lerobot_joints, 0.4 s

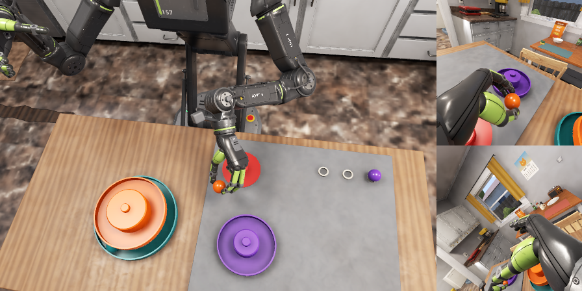R joints 44 31 20 120 -102 78 -107, 454 -230 443, 22 98 -5, 96 -21 17, 96, tips 15 -12 123, 21 106 124, 4 106 125, -13 107 122, -28 104 102. L joints 40 32 -40 112 0 -90 112, 591 205 118, 64 -30 -71, -49 -86 -8, 29, tips 15 -24 124, 24 -68 125, 6 -69 125, -10 -43 56, -22 -42 51. Torso joints 458. Base. Camera 859 327 939, -42 -16 -89, -19 98 -9
{"right_j1.pos": 43.9, "right_j2.pos": 31.2, "right_j3.pos": 19.7, "right_j4.pos": 119.7, "right_j5.pos": -101.6, "right_j6.pos": 77.5, "right_j7.pos": -106.9, "right_grip.pos": 100, "right_thumb_x.pos": 14.9, "right_thumb_y.pos": -12.0, "right_thumb_z.pos": 123.1, "right_index_x.pos": 21.1, "right_index_y.pos": 105.7, "right_index_z.pos": 124.2, "right_middle_x.pos": 3.9, "right_middle_y.pos": 106.3, "right_middle_z.pos": 125.3, "right_ring_x.pos": -12.5, "right_ring_y.pos": 106.7, "right_ring_z.pos": 121.6, "right_little_x.pos": -28.1, "right_little_y.pos": 104.4, "right_little_z.pos": 102.2, "left_j1.pos": 39.8, "left_j2.pos": 32.4, "left_j3.pos": -39.6, "left_j4.pos": 112.2, "left_j5.pos": 0.4, "left_j6.pos": -89.8, "left_j7.pos": 112.1, "left_grip.pos": 30, "left_thumb_x.pos": 15.3, "left_thumb_y.pos": -24.5, "left_thumb_z.pos": 124.1, "left_index_x.pos": 24.2, "left_index_y.pos": -68.0, "left_index_z.pos": 125.0, "left_middle_x.pos": 6.5, "left_middle_y.pos": -68.7, "left_middle_z.pos": 125.0, "left_ring_x.pos": -10.5, "left_ring_y.pos": -43.1, "left_ring_z.pos": 55.7, "left_little_x.pos": -22.0, "left_little_y.pos": -41.7, "left_little_z.pos": 50.5, "t1.pos": 457.9, "forward.pos": 0.0, "left.pos": 0.0, "turn_left.pos": 0.0}

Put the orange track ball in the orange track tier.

{"right_j1.pos": 43.9, "right_j2.pos": 31.2, "right_j3.pos": 19.7, "right_j4.pos": 119.7, "right_j5.pos": -101.6, "right_j6.pos": 77.6, "right_j7.pos": -106.9, "right_grip.pos": 100, "right_thumb_x.pos": 14.9, "right_thumb_y.pos": -12.0, "right_thumb_z.pos": 123.1, "right_index_x.pos": 21.1, "right_index_y.pos": 105.6, "right_index_z.pos": 124.3, "right_middle_x.pos": 3.9, "right_middle_y.pos": 106.3, "right_middle_z.pos": 125.3, "right_ring_x.pos": -12.6, "right_ring_y.pos": 106.7, "right_ring_z.pos": 121.6, "right_little_x.pos": -28.2, "right_little_y.pos": 104.3, "right_little_z.pos": 102.2, "left_j1.pos": 46.7, "left_j2.pos": 22.4, "left_j3.pos": -44.5, "left_j4.pos": 106.2, "left_j5.pos": 2.1, "left_j6.pos": -87.6, "left_j7.pos": 107.3, "left_grip.pos": 15, "left_thumb_x.pos": 16.1, "left_thumb_y.pos": -41.0, "left_thumb_z.pos": 119.5, "left_index_x.pos": 22.9, "left_index_y.pos": -59.5, "left_index_z.pos": 123.0, "left_middle_x.pos": 6.2, "left_middle_y.pos": -60.3, "left_middle_z.pos": 122.2, "left_ring_x.pos": -10.7, "left_ring_y.pos": -43.5, "left_ring_z.pos": 55.5, "left_little_x.pos": -21.6, "left_little_y.pos": -41.7, "left_little_z.pos": 50.5, "t1.pos": 457.8, "forward.pos": -0.1, "left.pos": 0.0, "turn_left.pos": 0.0}
